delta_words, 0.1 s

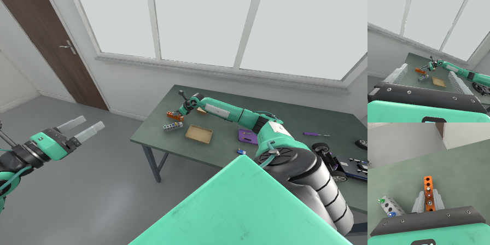R -58 555 660, -65 70 28, 39 0 92, 23. L -301 275 278, 49 7 87, 86 -22 -46, 110. Camera 1404, 0 70 71, 100 0 0

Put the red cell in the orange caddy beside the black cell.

R right 0 open 6 L right 0
